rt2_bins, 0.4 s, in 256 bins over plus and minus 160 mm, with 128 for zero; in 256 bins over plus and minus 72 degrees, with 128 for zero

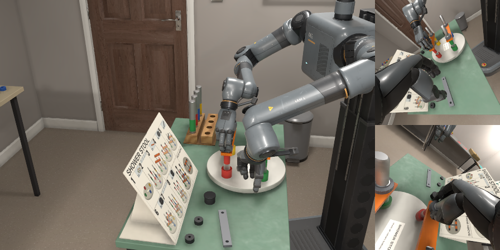R 478 75 165, -1 0 -100, 50 87 -1, 28, tips 17 26 123, 26 70 124, 6 72 124, -13 42 57. L 486 399 232, 0 0 -100, 0 100 0, 49, tips 17 -14 123, 27 -79 125, 6 -79 125, -13 -40 67. Base. Camera 801 1313 916, -12 -88 -46, -99 15 -3

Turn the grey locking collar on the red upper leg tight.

0 129 130 127 128 127 52 219 128 126 129 128 129 128 128 129 128 128 128 128 128 128 128 128 128 128 125 128 128 128 128 128 128 128 128 128 128 128 128 128 128 128
